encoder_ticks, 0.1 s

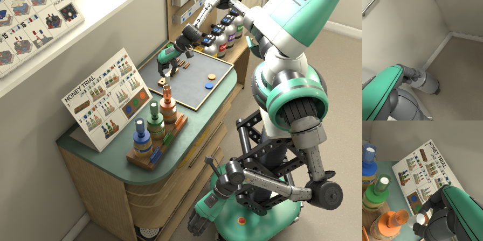R joints 110 60 -99 126 65 -74 68, 459 -153 1093, 0 0 -100, 100 4 0, 8, tips 15 30 124, 15 61 126, 7 45 62, -10 42 56, -22 42 51. L joints -25 41 34 133 30 -86 38, 350 455 969, -1 1 -100, -82 -57 0, 96, tips 15 12 123, 21 -106 124, 4 -106 125, -12 -107 122, -28 -104 102. Torso joints 319. Base. Camera 448 1001 2083, -3 -67 -74, -100 5 -1
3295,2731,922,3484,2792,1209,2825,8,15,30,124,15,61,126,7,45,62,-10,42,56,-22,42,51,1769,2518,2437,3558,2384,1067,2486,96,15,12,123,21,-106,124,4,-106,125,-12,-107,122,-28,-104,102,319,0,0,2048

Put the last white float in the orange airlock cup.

3284,2691,928,3464,2788,1215,2829,0,16,41,122,17,50,122,7,44,63,-10,42,56,-21,41,51,1769,2517,2438,3559,2384,1066,2486,96,15,12,123,21,-106,124,4,-106,125,-12,-107,122,-28,-104,102,320,0,0,2048
